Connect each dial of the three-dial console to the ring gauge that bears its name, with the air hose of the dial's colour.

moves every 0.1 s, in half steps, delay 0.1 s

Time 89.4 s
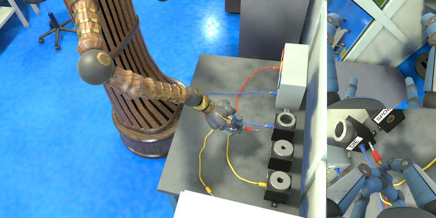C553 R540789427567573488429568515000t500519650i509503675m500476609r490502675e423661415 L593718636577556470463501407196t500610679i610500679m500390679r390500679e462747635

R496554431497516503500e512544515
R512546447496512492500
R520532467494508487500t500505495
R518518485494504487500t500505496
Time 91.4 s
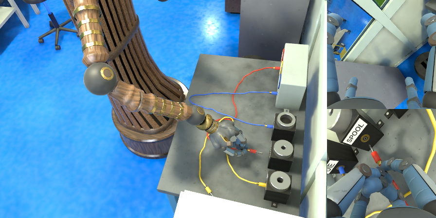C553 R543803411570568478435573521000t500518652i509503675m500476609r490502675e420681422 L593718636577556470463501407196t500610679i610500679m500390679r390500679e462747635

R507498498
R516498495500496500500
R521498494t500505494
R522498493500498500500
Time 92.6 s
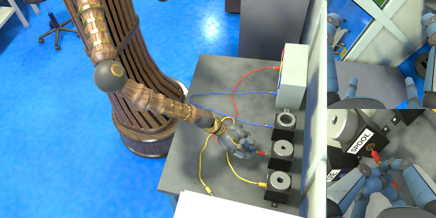C553 R551803408570568480435573519000t500518652i509503675m500477609r490502675e428681423 L593718636577556470463501407196t500610679i610500679m500390679r390500679e462747635

hold
hold
R506498502497500495500
R513498500495502490500t500505495
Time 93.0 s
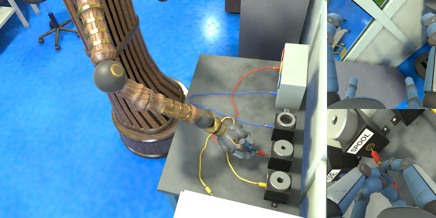C553 R552803408571568479435574519000t500519649i509503675m500476609r490502675e428681423 L593718636577556470463501407196t500610679i610500679m500390679r390500679e462747635

R515496499496502486500t500505496
R518494496495502484500
R522494493496502488500t500504496
R525494494t500504496
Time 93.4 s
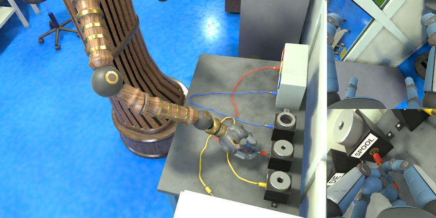C553 R555803407576560476442580518000t500519651i509505674m500476609r491504674e422692427 L592718636577556470463501407196t500610679i610500679m500390679r390500679e462747635

R530490493t500505495r513497491
R532490492499500497500t500506492i484496489r513495492
R533490490i485496490r512494493
R530490491i485496489r512493493
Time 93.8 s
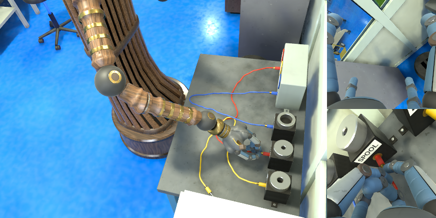C553 R559802406577560476443580518000t500519650i508511673m500476609r492510672e424693429 L592718636577556470463501407196t500610679i610500679m500390679r390500679e462747635

R526492492i484495489
Ri484493490
Rt500505495r512489494
R522496493
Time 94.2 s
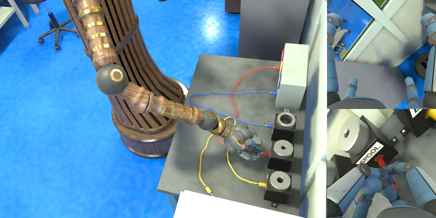C553 R559801406576560476443580518000t500519649i509515672m500476609r492513671e427692429 L592718636577556470463501407196t500610679i610500679m500390679r390500679e463747635

hold
R514500496
R505502497
R497506501
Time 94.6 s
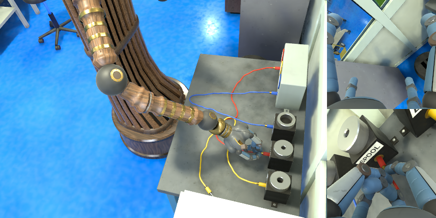C553 R559802406576560476443580518000t500519650i509514673m500476609r492512672e427692429 L592718636577556470463501407196t500610679i610500679m500390679r390500679e463747635

R490506505
R485506506t500505493i484498489r512494493
R485504508r512496493
R489502507t500505494
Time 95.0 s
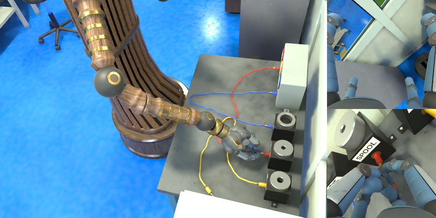C553 R557803407577559476443581517000t500519649i508507674m500476609r493504672e423694429 L593718636577556470463501407196t500610679i610500679m500390679r390500679e463747635

Rr512499492
Rt500505496r512500492
Rr513500491
Rt500505496i509495505r491497506
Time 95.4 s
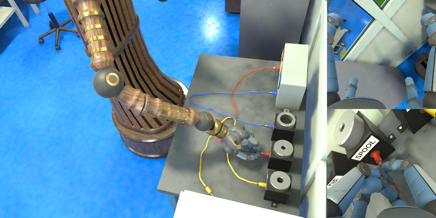C553 R556803407577559476444581517000t500519650i509505674m500476609r493503673e421696430 L593718636577556470463501407196t500610679i610500679m500390679r390500679e462747635

Rt500504496r490497506
Rt500504497
Rt500505495
Rt500506492
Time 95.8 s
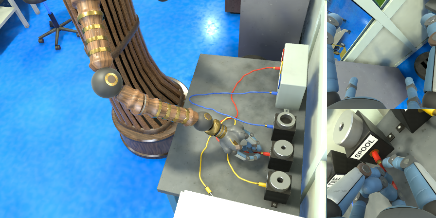C553 R555803407577559476444581517000t500518652i517501678m500476609r484500678e420696430 L592718636577556470463501407196t500610679i610500679m500390679r390500679e462747635

hold
hold
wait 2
Rt500505495
hold
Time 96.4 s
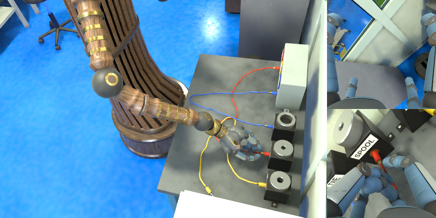C553 R556804407577559476444581517000t500519650i517500679m500476609r483500679e421696430 L593718636577556470463501407196t500610679i610500679m500390679r390500679e462747635

Rt500505496
Rt500504496
R499496502t500504497
R490484505t500505496
R478470507t500505493
R461458504501506503500t500506492
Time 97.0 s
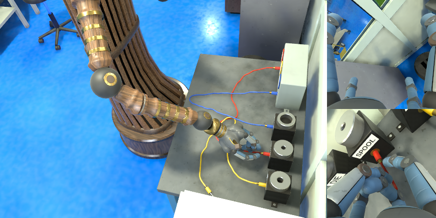C553 R554801408577559476444581517000t500519651i517500679m500476609r483500679e420694429 L593718636577556470463501407196t500610679i610500679m500390679r390500679e462747635

R439454498503512505500
R421460490504522508500t500505494
R406472483507530511500e461446472
R400482477508532513500t500505495e461452478
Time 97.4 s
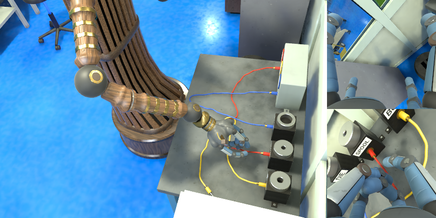C553 R539793406571563468443578526000t500519649i517500679m500476609r483500679e412683421 L592718636577556470463501407196t500610679i610500679m500390679r390500679e462747635

R398490476506534513500
R400500477506534513500t500505496
R400512477507534511500t500505496
R403524475508534509500t500504496
